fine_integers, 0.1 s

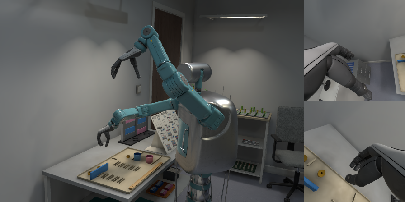R 589 -181 152, 0 1 -100, 83 -55 0, 22, tips 15 28 124, 21 65 125, 4 66 125. L 478 184 624, 0 0 -100, -100 0 0, 96, tips 15 12 123, 21 -106 124, 4 -106 125. Base. Camera 565 1471 750, -16 -97 -18, -99 16 4
58854,-18107,15246,-27631,-14860,-107,2249,1477,2813,12430,2101,6545,12517,434,6578,12520,47830,18365,62441,22214,-22196,-48,9600,1520,1198,12310,2118,-10567,12424,410,-10621,12529,0,0,0

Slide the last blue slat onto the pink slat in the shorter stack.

59752,-13138,13076,-27755,-14641,-41,2292,1486,2778,12438,2095,6560,12507,436,6597,12528,47831,18369,62416,22207,-22195,-41,9600,1520,1198,12310,2118,-10567,12424,410,-10621,12529,-18,-22,-1
